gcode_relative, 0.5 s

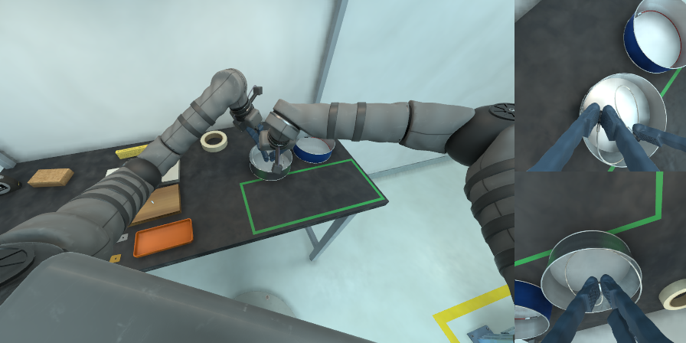R 564 90 73, 37 20 -91, -36 93 5, 3. L 621 135 87, 25 -30 -92, -50 -86 14, 3. Camera 94 18 562, 62 15 -77, 24 -97 0

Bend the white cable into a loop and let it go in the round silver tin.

T1 G91 G1 X-4.8 Y-4.6 Z-35.2 A-1.5 B3.4 C2.1 S0.0
T2 G91 G1 X-6.3 Y-5.7 Z-30.6 A0.0 B0.0 C0.0 S0.0
